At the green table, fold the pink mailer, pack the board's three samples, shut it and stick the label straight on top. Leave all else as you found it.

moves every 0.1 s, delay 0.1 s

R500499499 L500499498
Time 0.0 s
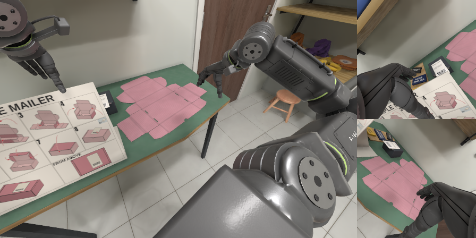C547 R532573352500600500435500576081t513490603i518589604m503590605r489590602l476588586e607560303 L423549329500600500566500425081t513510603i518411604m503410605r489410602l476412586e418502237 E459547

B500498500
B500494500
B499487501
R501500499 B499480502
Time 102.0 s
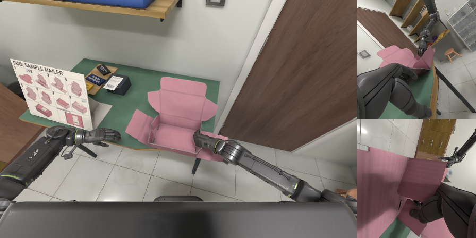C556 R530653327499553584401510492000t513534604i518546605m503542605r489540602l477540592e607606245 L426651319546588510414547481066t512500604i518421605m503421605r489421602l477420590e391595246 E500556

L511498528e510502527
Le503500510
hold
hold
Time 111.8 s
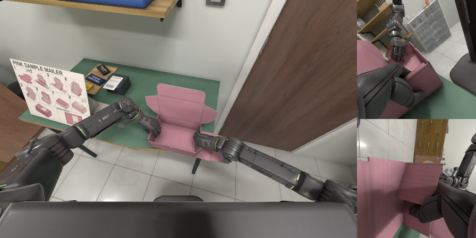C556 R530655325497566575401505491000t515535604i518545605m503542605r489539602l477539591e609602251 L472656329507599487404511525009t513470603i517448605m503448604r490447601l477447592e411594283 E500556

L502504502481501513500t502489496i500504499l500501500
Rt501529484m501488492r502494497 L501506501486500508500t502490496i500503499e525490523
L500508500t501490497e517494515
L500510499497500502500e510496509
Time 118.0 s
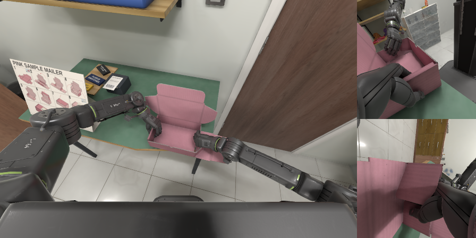C556 R530655325497566575401505491000t514534604i518545605m504542605r490540602l477539591e609602250 L472657329490594469404499527004t514469603i516453604m504452604r490453602l477452592e419582297 E500556

Ll501501500
hold
Lt503470484m500504498
Ll501500500
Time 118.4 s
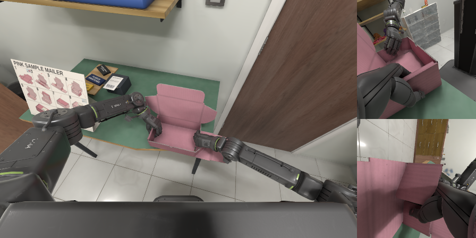C556 R530655326497566575401505491000t514534604i518545605m504542605r490540602l477539591e609602251 L472658330491595470404499527004t515469603i516453604m503453603r490453602l477453592e420583298 E500556

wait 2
L499509498t502475488i500510496m500503499
L499510498t501479490i500508496m500502499r500502499
L499511498t501481492i501507498m500501500
L499512498t500483493i501506498r500501500l500499500
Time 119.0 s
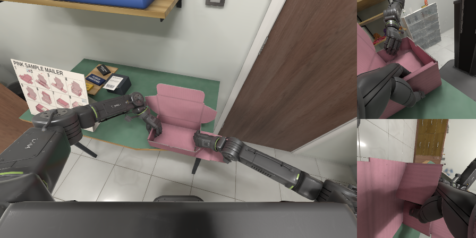C556 R530655326497566575401505491000t514534604i518545605m504542605r490540602l477539591e609602252 L472658330491595470404499527004t515470603i517453604m503453603r490453601l477453592e420583298 E500556

Lt500484494i500505498m501500500
L499512498t500485494i499504498
Lt500486495
Lt499486495
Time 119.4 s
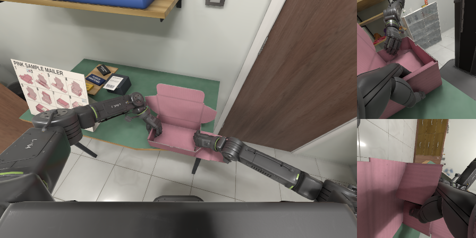C556 R530655326497565576401505491000t514534604i518545605m504542605r490540602l477539591e608603252 L472658331491595471404499527005t515470603i517453604m504452603r490453602l476452592e420583298 E500556

Li500503499
Lt499487495m499500500
hold
hold
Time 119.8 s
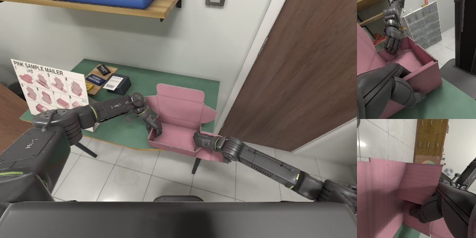C556 R530655326497565576401505491000t514534604i518545605m504542605r490540602l477539591e608603252 L472658331491595471404499527005t515471604i517453604m504452603r490453602l476452592e420583298 E500556

Lt499487496
Rm501487492r501494496l500499500
Rt500526487i499485493 L498510498t499486495
Rt500522490i499488494m501489493r501495497 L498503497t499484495i500504499
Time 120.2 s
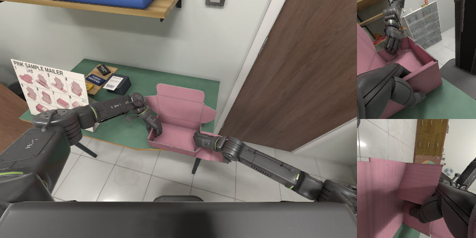C556 R530655326497565576401505491000t514534604i518545605m503542605r490540602l476539591e608603252 L472658331491595471404499527006t515471604i517453604m503452603r490453602l476452592e420583298 E500556

Rt500519492i500489496m501490494r501496497 L498495496t499484494
R497502501500503500500t500518493i501491496r501496498 L498493491495495500500
R496502502499505500500t500517493 L498494483496490500500r500502499
R495502503499507500500t500516494i499492497r500497498 L499495476497487499500i500505498
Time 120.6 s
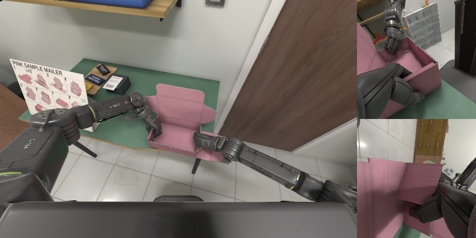C556 R530655325497566575400505492000t513534604i518545605m502542605r490540601l477539591e608602250 L472657328491595469403499525006t513470604i517453604m503451604r489452602l476452592e418582296 E500556

R494501504499508500500i500493498 L500497472498485499500t503484494
R494502504499508501500t500516494i500494498r501497499l499500500 L502499472498484499500r500501500
R496502504499509501500i500495498m503491495r501498499 L504499473499484499500t504482493i500503499
R497503504499507501500i500496498 L505500479499488499500i500502499
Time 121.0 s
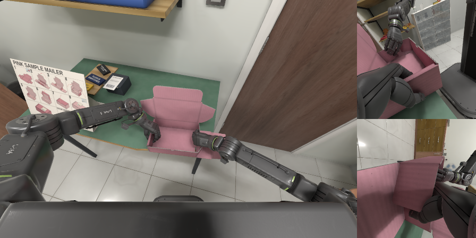C556 R529655326502569573400505498000t513532605i518543605m502542605r489541602l476540592e606605250 L472656321496594467401499510007t513473604i518455603m503452603r489454601l476452592e410581291 E500556

Ri500497498 L505499486r500501500
Rm502492496 Lt503483494i499506498m501502500r501502499l501502499
Ri499497499 Lr501503499
L500500500
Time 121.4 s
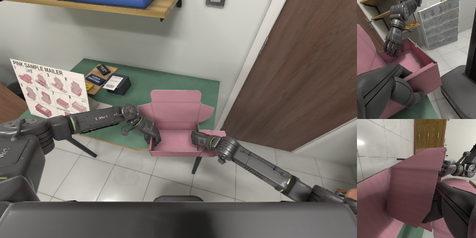C556 R528655327505569572400505503000t512532605i518544604m503542605r489542602l476540592e603608248 L473656316499594466400499503005t514470604i518453604m504452604r490453602l477453592e405581288 E500556

Lr500502499
R501502501500501500500t501514495i500497499m500494497r501498499 Lt503483493l500499500
R503500501497502501500t500506498i500499499m500497498r500499500l500499500
R505498502494502502500t500499500i500501500m501500500r500501500l500501500 Lt504482493
R506496502490503502500t500499500m500501500l500501500
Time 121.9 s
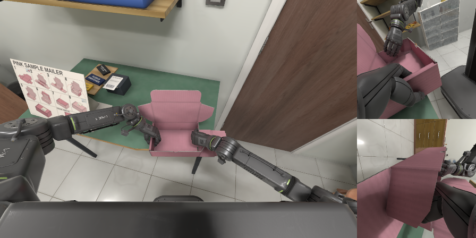C556 R528655326506570572400505504000t513531605i517544605m503543606r489542602l476541592e603608248 L473656316499594466400500503005t514470604i517453604m504452604r490453602l477452591e405581288 E500556

R507494501489503502500t500499500i500502500m500502500r500502500l500502500 Lt504483493
R507493500488503502500t500499499i500503500m500503499r500502500l500501500
R507492499488503503500t500498499i500505500m500505500r500504500l500504500
R507491499488503503500t501492499i500511501m500511500r500513500l500517499
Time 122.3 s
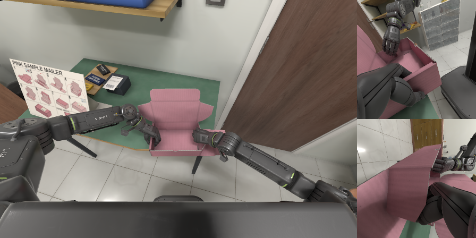C556 R530654326507578563400504506006t512527605i517546604m503545605r489545602l476543592e605606250 L473656316499594466400500502005t514470604i517452604m504452604r490453602l477452591e405581287 E500556

R507491499489503503500t501486499i500516501m500513500r500516500l501524499
R506491498488503503500t501482499i500519501m500515500r500518500l502524498
R506492497488503502500t500483500i500519500m500516500r500518500l500519499
R507492497488503502500t500483500i500518499m500517500r501514501l500514498
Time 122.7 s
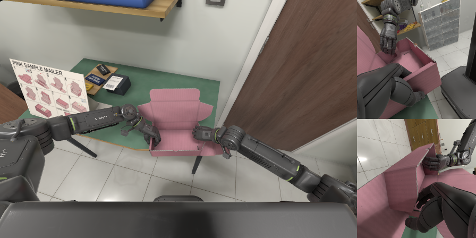C556 R532651326506585552400501509037t513513604i517564606m503560605r489563602l478568591e607603254 L473656316499594466400500502005t514470604i517452604m504452604r490453602l477452591e405581287 E500556

R507492496488503502500t500483500i500518499m500519500r501515500l499513497
R505493488485503503500t500483499i500515499m500521500r500518500l500512495
R502494477481503503500t500489499i500509500r500515499
R495496469477504503500i500505499r500510499
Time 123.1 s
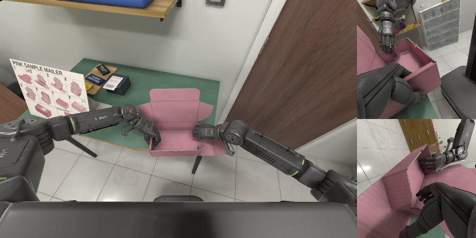C556 R534649323505592539401500512081t513492604i517586605m503584606r490584603l477585587e609600256 L473656316499594466400500502005t514470604i517452604m504452604r490453602l477452591e405581287 E500556

R487497467476505503500t500499500l500502499
R477498475476506503500
R469498485478506504500 Lt505484494m499503499
R465499494483506503500m500501500
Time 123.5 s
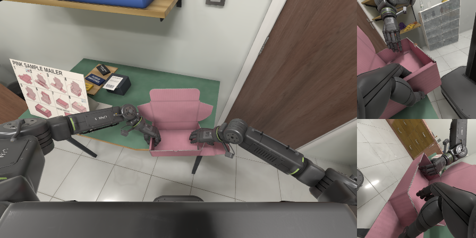C556 R530649314503599515402500517081t513489603i517586605m503589606r490590602l477588586e609600257 L473656316499594466400500502005t514470604i517452604m504452604r490453602l477452591e404581287 E500556

R464499500488506503500
R465500502493507502500
R467500503497507501500
R475500502
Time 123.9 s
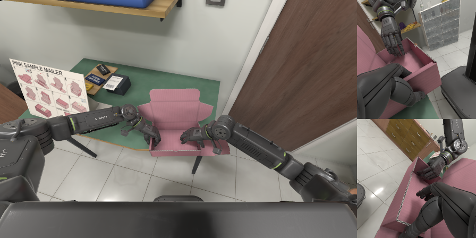C556 R519649313501600501403500524081t513489603i517586605m503590606r490590602l477588586e600605262 L473656316499594466400500502005t515470604i517452604m503452604r490453602l477452591e405581287 E500556

R485500501500503500500
hold
hold
Rt500502501
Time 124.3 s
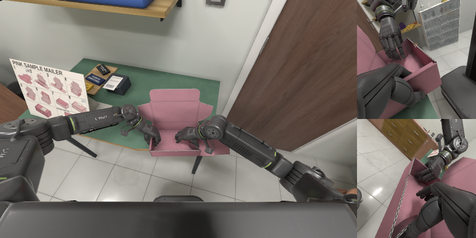C556 R514649314501600500404501527081t513488603i517586605m503590606r490590602l477588586e595608264 L473656316500594466400500502005t515470604i517452604m503452604r490453602l477452591e405581287 E500556

hold
hold
hold
R505496500 L500499499502498500500t504486495i500505498m501502499r500502500
R509493501 L500498498504497500500t501495499i500502500m500501500r500501500
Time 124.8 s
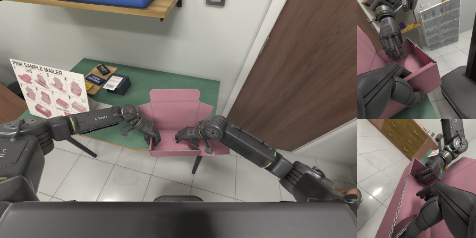C556 R514649314501600500404500527081t512489603i517586605m503590606r490590602l477588586e595608264 L473656316499594466400500502005t515470604i517452604m503452604r490453602l477452591e405581287 E500556

R511489502t501501500 L500496498507497500500t500501500i500499500m500499500r500499500
R511487502 L500491497510497500500t500501500l500498500
R509484502t501500500 L499480497515497498500t500501500i500498500m500498500r500498500l500497500
R506483502500501500500 L498469496519495495500t501501500i500497500m500497500r500497500l500497500
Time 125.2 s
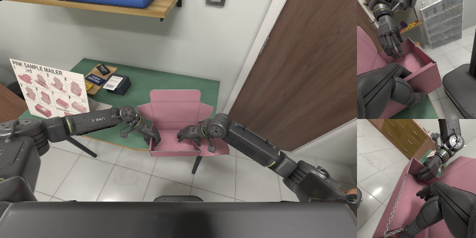C556 R516646314500600500404500528081t513490603i517586605m503590606r490590602l477588586e597606264 L472656316500596472400500499008t514472605i517452604m503451604r489452602l477452591e402580285 E500556

R500484503500503500500t500499500 L496460496522495491500t500505499i500494500m500494500r500494500l500494500
R493487504500506500500 L494457496521495487500t499511500i500488501m500489501r500492500l498487501
R487490505500509500500 L484464499517493483500t499515500i500484501m500484501r500488500l500486501
R483494507500511501500 L473474503511490480500t499518500i500481501m500483501r500485500l500481500
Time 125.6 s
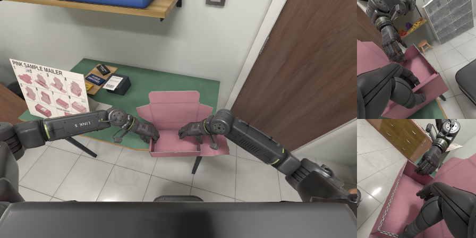C556 R517642316501600500405500530081t513490603i517587605m503590606r490590602l477588586e598605266 L472645316508599493400508495019t514477604i517445605m503445604r489446602l476445592e392574278 E500556

R479499508500513501500 L464483507507488479500t499516500i500484500m500484500r500481500l501486499
R477504509501514501500 L459487509505486478500i500491500l501491499
R478512508501514500500 L459489511504486478500
R481520508501513500500 L460491512504485478500i500499500l501499500
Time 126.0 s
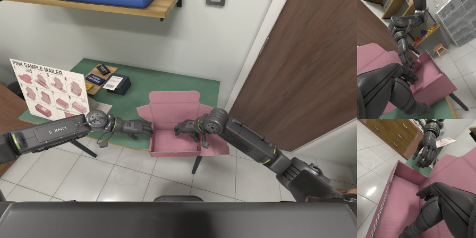C556 R511641318500600500409500542081t513489603i517587605m503590606r490590602l477588586e593608267 L464638318530595505406530486057t513496605i518425606m503426605r489426602l476426592e384572265 E500556

R485528507501511500500 L465494520506486478500l500498500
R488533506501509500500 L471498528508485478500l500498499
R493534504500507500500 L477501535509485478500
R496533502 L481504540510485478500
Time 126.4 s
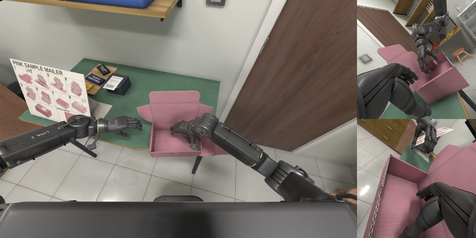C556 R506648321500600500415500553081t513489603i517587605m503590606r490590602l477588586e586612266 L453635324549585516418552475061t513498605i518425606m503424605r489424602l477424591e382575256 E500556

R499530501 L484505542510485479500
R500526500 L486506543510485479500
R500521499 L494506540509486481500
R501517499 L506506537508488483500
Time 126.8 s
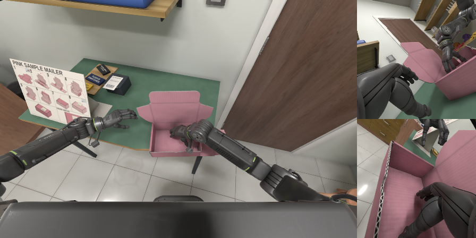C556 R504658322500600500417500556081t513489603i517587605m503590606r490590602l477588586e583615264 L448636337564570533437572470061t513498605i518424606m503424605r489424602l477426592e387585257 E500556

R501512498 L527507530506492488500
R502511499 L544507521503494493500
L539505504501495497500
R502510499498500498500 L522501486500494500500
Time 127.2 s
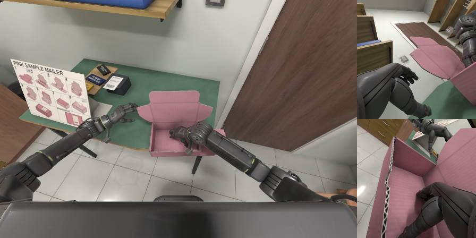C556 R504660323498600502418497557081t512489603i517587605m503590604r490590602l477588586e582615264 L453637348570557544452582470061t513498605i518424606m503424605r489424602l477426592e397596262 E500556

Ri501503499m501501502 L504498471500492501500
Rt500502501i501504499 L496497464499491501500
L497496462499489502500
Ri500501500 L502495463498488502500
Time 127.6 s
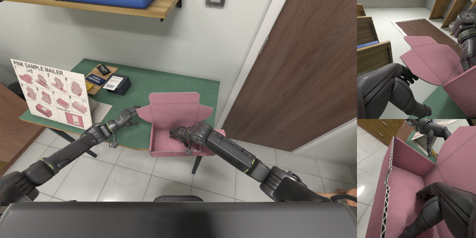C556 R504660323498600503418497557081t513488603i518589604m503589604r490590602l477588586e583615264 L457637343566557549454582466061t513498605i517424606m503424605r489424602l477426592e395598255 E500556

Rt500502501 L508493464497485503500
L514491466496483504500
Rm500502502 L521489470494481505500i501499499
L526487475492480507500
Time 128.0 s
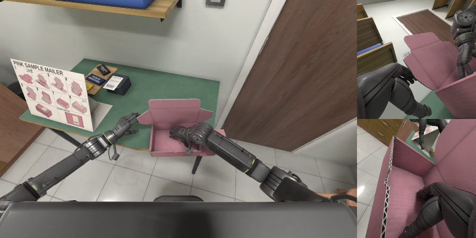C556 R504660323498600503418497557081t513488603i518589604m503589604r490590602l477588586e583615263 L459636331556560557458580457060t513498605i517425606m503424605r489424602l477426592e392598239 E500556

L530485482491480507500
L532484489490481508500i502499500
Rt500502501 L533484497489483507500i502498500
L534484505488485507500i502497500e563539488
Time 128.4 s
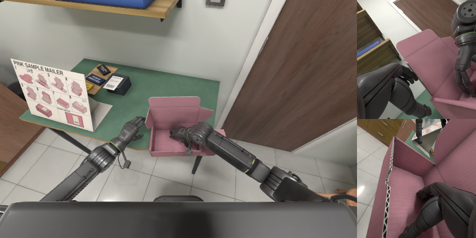C556 R504660323498600503418497557081t512489603i518588605m503590605r490590602l477588586e583615264 L466632325539569561463572441060t513498605i517426605m503424605r489424602l477426592e402606224 E500556

Rm501502503 L534487512489486506500i502496500e565537503
L533490517490488505500e562533513
Rt501502501m501502502 L524494515493492503500i502495500e545522514
L512497510497497501500
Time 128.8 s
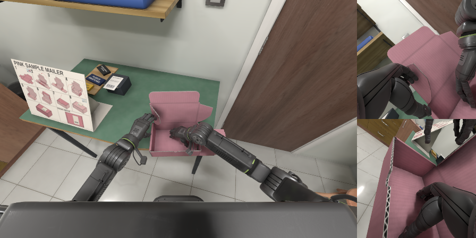C556 R504660323498600503418496557081t512490603i518588605m503590606r490590602l477588586e583615264 L476628327524579557469562428060t513498605i518426605m503424605r489424602l477425592e420618222 E500556

L490503498503504498500
L472508487509510496500
Rt500501500m501501500 L458512482511513494500i500497500
L453513482512514494500
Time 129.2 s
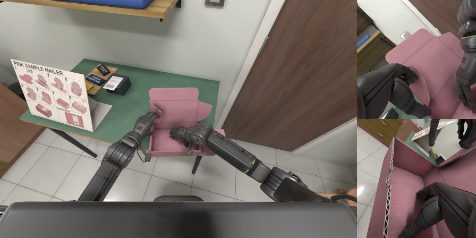C556 R504660323497600503418496557081t513490604i518588605m504591606r490590602l477588586e582615264 L476628327525578557468562428061t513498605i519423605m503424605r489424602l477425592e420618222 E500556

L450511480509510495500i499500500
Rt500501500m501501501 L452507478i499502500
Rt500501500m501501501 L464503482502503498500i499503500
hold
